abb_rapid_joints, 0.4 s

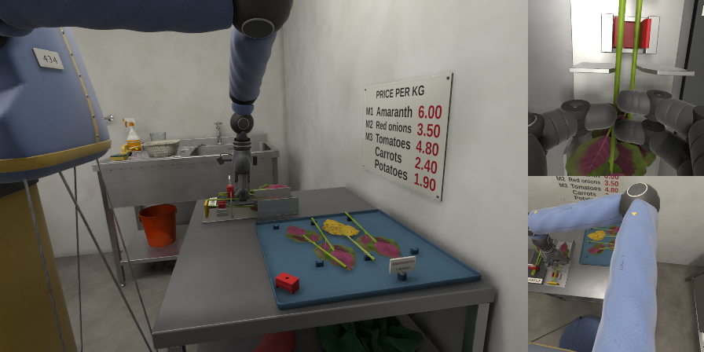R joints 88 4 -108 104 -69 -3 96, 566 181 61, -7 5 -100, -5 100 6, 0, tips 0 -11 158, 15 9 160, -15 9 160. Torso joints 797. Base. Camera 614 -782 368, 3 97 -23, 100 -5 -6
MoveAbsJ [88.0,4.1,-108.3,104.1,-69.1,-3.5,96.1], vmax, fine, tool0;
g_MoveTo 0.0;
Set_thumb [0.0,-11.0,158.1];
Set_index [15.2,9.4,159.6];
Set_middle [-15.2,8.7,159.6];
Set_torso [797.2];
Set_base [0.0,0.0,0.0];

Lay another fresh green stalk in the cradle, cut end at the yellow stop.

MoveAbsJ [86.8,3.8,-108.7,103.2,-68.4,-4.1,95.4], vmax, fine, tool0;
Set_thumb [0.0,-9.1,157.0];
Set_index [15.2,7.1,158.2];
Set_middle [-15.2,7.6,159.0];
Set_base [0.0,-0.1,0.0];
